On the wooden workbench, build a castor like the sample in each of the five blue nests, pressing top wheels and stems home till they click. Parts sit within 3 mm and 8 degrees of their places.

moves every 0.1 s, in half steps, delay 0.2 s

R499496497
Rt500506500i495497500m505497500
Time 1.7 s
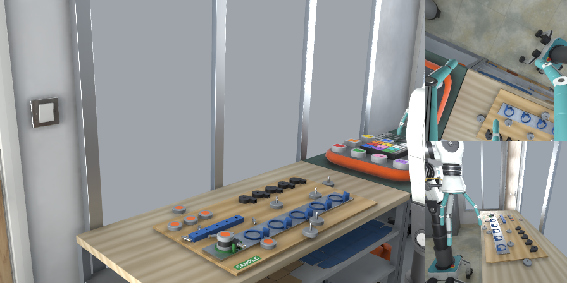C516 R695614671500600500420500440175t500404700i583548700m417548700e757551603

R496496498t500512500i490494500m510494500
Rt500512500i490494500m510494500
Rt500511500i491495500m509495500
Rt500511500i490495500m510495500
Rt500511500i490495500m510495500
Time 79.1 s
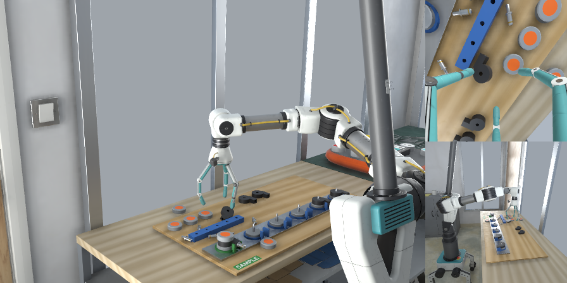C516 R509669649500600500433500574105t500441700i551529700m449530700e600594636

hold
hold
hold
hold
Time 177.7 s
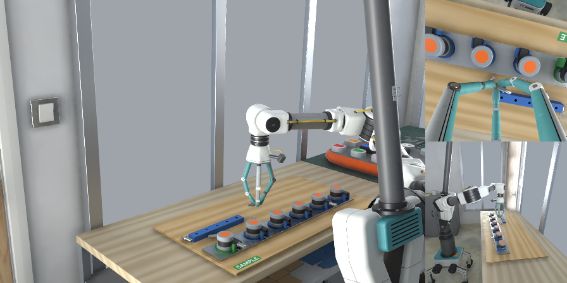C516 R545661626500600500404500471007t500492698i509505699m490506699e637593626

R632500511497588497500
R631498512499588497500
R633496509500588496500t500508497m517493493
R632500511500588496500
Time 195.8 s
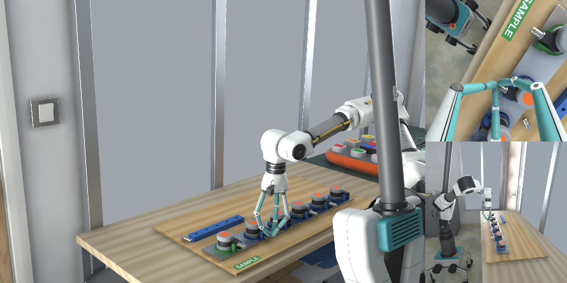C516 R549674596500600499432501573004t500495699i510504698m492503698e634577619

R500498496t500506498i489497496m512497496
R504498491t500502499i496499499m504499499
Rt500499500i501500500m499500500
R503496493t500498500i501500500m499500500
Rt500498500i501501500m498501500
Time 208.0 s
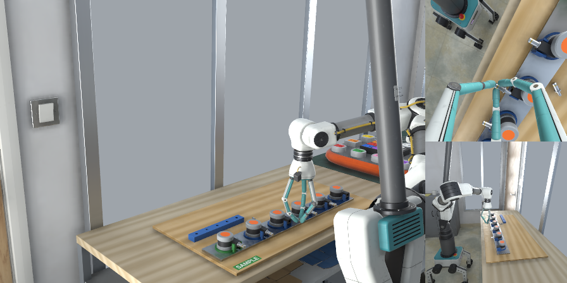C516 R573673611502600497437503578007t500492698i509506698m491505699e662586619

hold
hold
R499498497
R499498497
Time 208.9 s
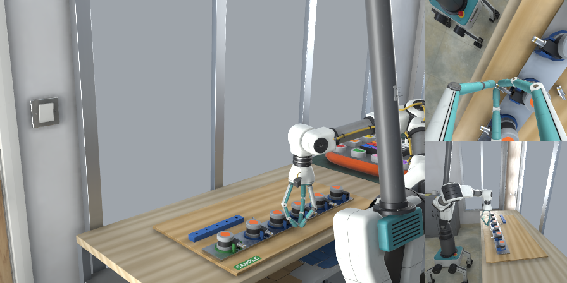C516 R572674612501600499434502575007t500492698i509506699m491506699e662587619

R482498516
R483498517
R487498514
R492498507
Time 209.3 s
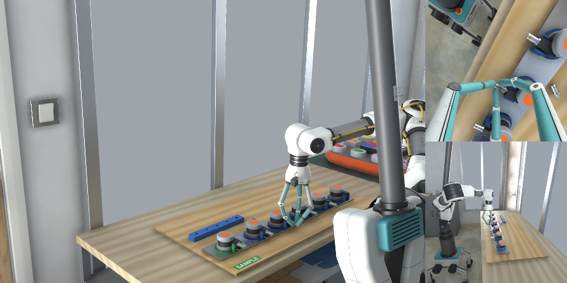C516 R569674615501600499434501575007t500492698i509506699m491505699e659587620

hold
hold
R496498500
hold
Rt500507498i482498494
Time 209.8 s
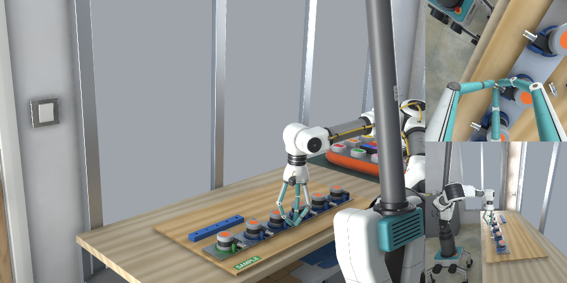C516 R569674616501600499434501575007t500491699i509504698m491504699e658587620

R497498497t500504499i491499497m509497497e505498498
R502498492t500501500i500500501m501500500e508498497
R504496491t500499500i501501500m499501500
Rt500498500i501501500m499501500
Ri501501499m499501499
R502496496t500497500i502501500m498501500
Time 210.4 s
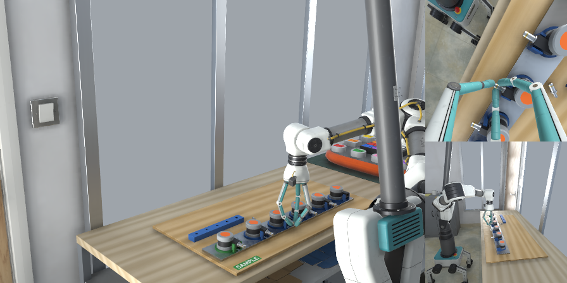C516 R569674615501600500434501575010t500490699i511505699m489506699e659586620

R502476496m498501500
R500442496t500498500
R482426505500516500500t500496500i502502500m498502500
R452434517500542500500i503502500m498502500e460462492
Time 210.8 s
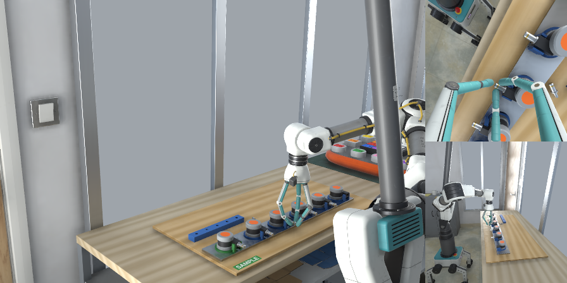C516 R570672615501600500434501575015t500487699i512506699m487507699e660585619

R422460530500570500500t500497500e427460497
R403480539500588500500e406462498
R395496541502594501500e397470498
R393508545502596501500
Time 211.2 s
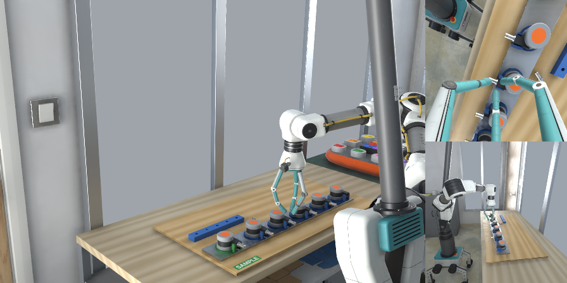C516 R561663618501600499456501590022t500483699i515508699m485508699e649578618

R399526541502580501500
R416548534502556501500
R441552523502530501500
hold
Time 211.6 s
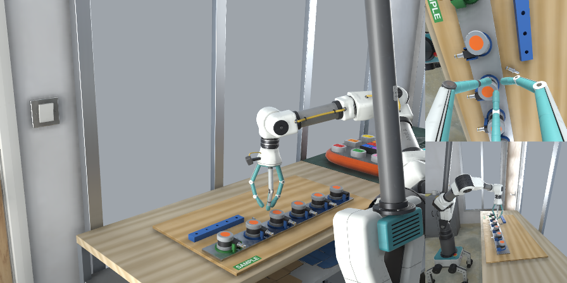C516 R543665626501600499507501600022t500483699i515508699m485509699e631576618

hold
R499500497
hold
hold
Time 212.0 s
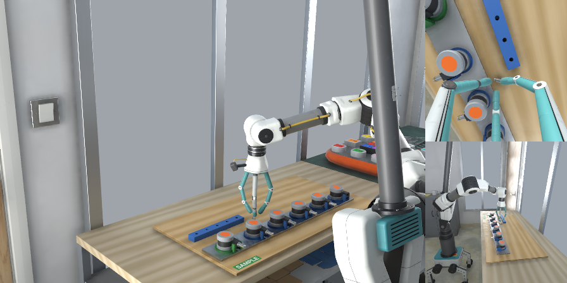C516 R538671628500600500515500599022t500483699i515508699m485509699e627578619

R501516498500502500500
R499532497502502501500e491510505
R499542497
R499540497
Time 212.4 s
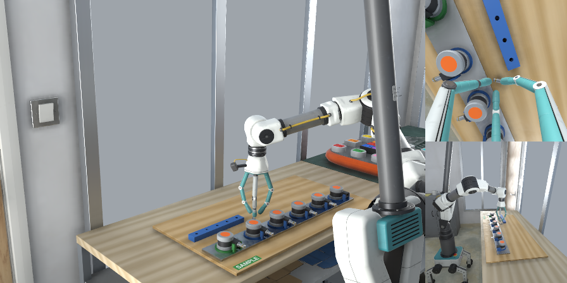C516 R538673628500600500516500599022t500483699i515508699m485509699e627579619

R500532496
R501524498t500502500i499500500m502499500
R499516497t500504500i497499500m504498500
R499508497
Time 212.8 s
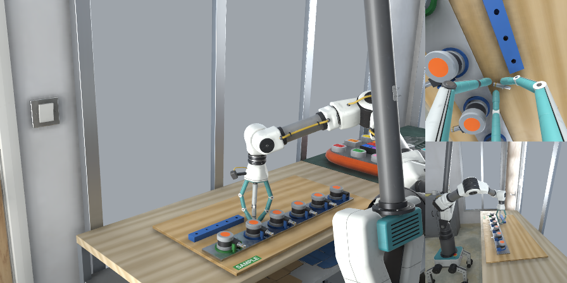C516 R538679628500600500516500599022t500483699i515508699m485509699e626581620

Rt500504501i497498501
Rt500504501i497498501m503498501
Rt500504500i497498500m503498500
R500508500t500506500i495497500m504498500
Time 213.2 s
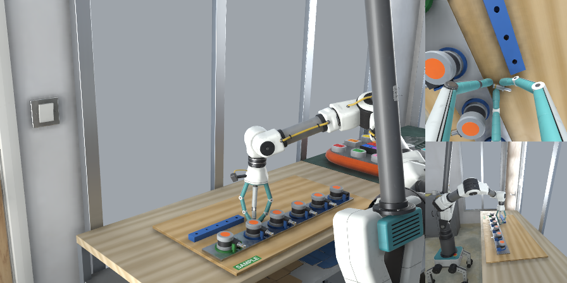C516 R538680628500600500516500599014t500487700i512507700m489507699e626581620

Rt500502500i495497500m501500500
R501508498t500503499i497498499m504498499
Rt500507497i492495496m510495496
Rt500512495i487493493m516492493
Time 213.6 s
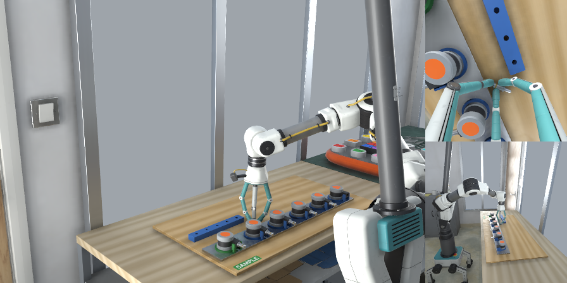C516 R538680628499600500516500599011t500488700i510506700m489506700e626581620

Rt500512495i485493493m517491493
Rt500511496i486494494m515491494
R499488497t500510497i486495495
R499456497
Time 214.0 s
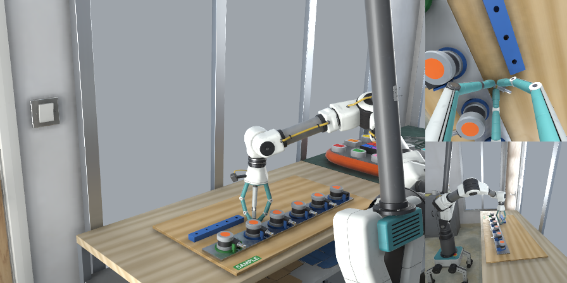C516 R538680629500600501516500599007t500491698i509504698m490505698e626581620

R504418500e515472487
R516386503500496500500t500505498i490497497m512493495e525464483
R541394510500490500500e549468485
R576430526498482499500i490497497m512493496
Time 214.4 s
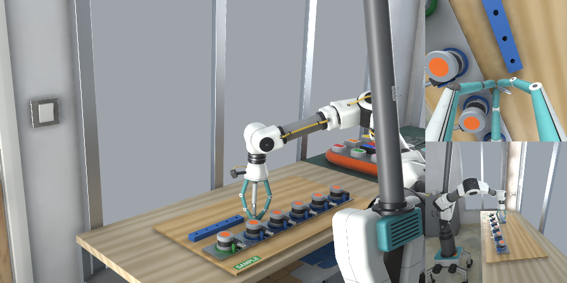C516 R539670629500600500516500599007t500491698i508505698m490506699e628577618

R607466541499476497500i490498497
R623488548499472497500
R627496550501472498500e615536505
R628498548500470500500e614536498
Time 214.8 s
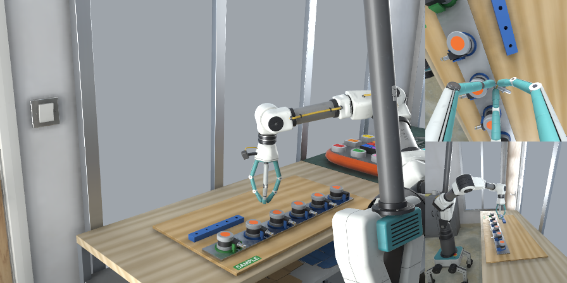C516 R554661635500600500504500600008t500491698i508505699m489506699e644577618

R626498547498470499500t500505499m514494495e609540493
R626496547499470497500e606546490
R626498547499470497500e599548486
R625498549499472497500e596552483
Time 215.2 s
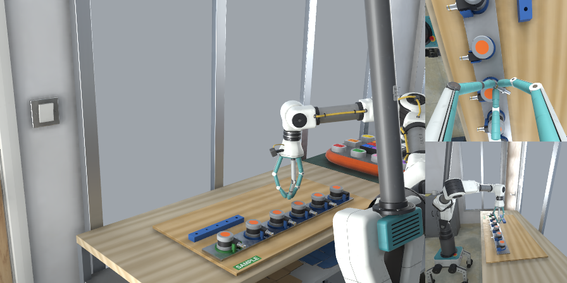C516 R576661644500600499486501599008t500491698i508505699m489506699e664584617

R625498549499472497500e591568485
R626498547499472497500
R627498550501470498500
R628498548501470498500
